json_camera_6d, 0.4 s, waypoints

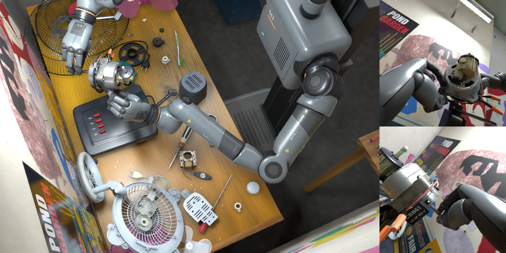R -333 -173 1121, -25 75 61, -18 59 -79, 2, tips 17 37 123, 24 56 125, 6 55 124, -14 43 56. L -242 -107 1129, -82 -56 6, 29 -32 90, 0, tips 17 -37 107, 24 -53 109, 6 -44 65, -13 -41 58. Base. Camera 1384, 4 -38 -93
{"right": {"position": [-0.333, -0.173, 1.121], "rotation": [0.952, 0.307, 0.015, -0.177, 0.587, -0.790], "gripper": 0.002, "thumb": [0.017, 0.037, 0.123], "index": [0.024, 0.056, 0.125], "middle": [0.006, 0.055, 0.124], "ring": [-0.014, 0.043, 0.056]}, "left": {"position": [-0.242, -0.107, 1.129], "rotation": [0.488, -0.762, -0.425, 0.288, -0.319, 0.903], "gripper": 0.000, "thumb": [0.017, -0.037, 0.107], "index": [0.024, -0.053, 0.109], "middle": [0.006, -0.044, 0.065], "ring": [-0.013, -0.041, 0.058]}, "base": [0.000, 0.000, 0.000]}

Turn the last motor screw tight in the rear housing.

{"right": {"position": [-0.332, -0.172, 1.121], "rotation": [0.952, 0.306, 0.028, -0.165, 0.587, -0.793], "gripper": 0.000, "thumb": [0.020, 0.054, 0.118], "index": [0.023, 0.044, 0.120], "middle": [0.006, 0.050, 0.122], "ring": [-0.013, 0.043, 0.056]}, "left": {"position": [-0.243, -0.109, 1.129], "rotation": [0.491, -0.633, -0.599, 0.319, -0.509, 0.800], "gripper": 0.001, "thumb": [0.017, -0.034, 0.107], "index": [0.024, -0.056, 0.109], "middle": [0.006, -0.044, 0.066], "ring": [-0.013, -0.041, 0.059]}, "base": [0.000, 0.000, 0.000]}
